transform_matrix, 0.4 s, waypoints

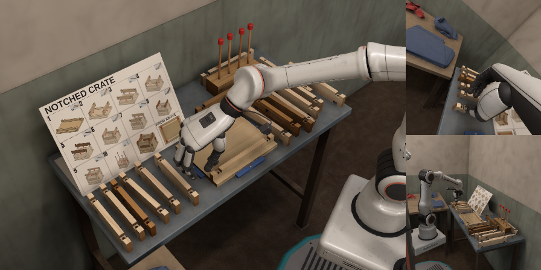R 543 230 960, 6 7 -100, 60 80 9, 26, tips 21 43 176, 34 90 178, 9 90 178, -14 57 94, -31 55 85. Base. Camera 133 920 1925, 35 -60 -72, -87 -50 0
matrix: -0.800 0.598 0.061 0.543 0.601 0.797 0.066 0.230 -0.009 0.089 -0.996 0.960; gripper: 0.026; thumb: 0.021 0.043 0.176; index: 0.034 0.090 0.178; middle: 0.009 0.090 0.178; ring: -0.014 0.057 0.094; little: -0.031 0.055 0.085
base: 0.000 0.000 0.000

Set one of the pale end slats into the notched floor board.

matrix: -0.929 0.367 0.053 0.648 0.371 0.923 0.106 0.204 -0.010 0.118 -0.993 0.876; thumb: 0.021 0.042 0.176; ring: -0.014 0.058 0.094; little: -0.030 0.055 0.085
